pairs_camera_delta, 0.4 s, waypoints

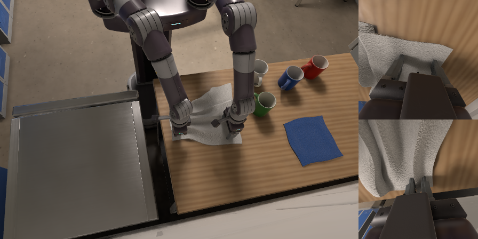R -11 48 1005, -8 38 92, 21 91 -36, 19. L 206 37 1023, -6 39 92, 20 91 -37, 73. Camera 987, 7 -39 -92

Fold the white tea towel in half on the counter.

R: position x=-2 y=+1 z=+4 rotation rx=+0.2 ry=-0.2 rz=+0.1 | L: position x=+0 y=+3 z=+6 rotation rx=-0.1 ry=+0.1 rz=+0.5 grip=-10
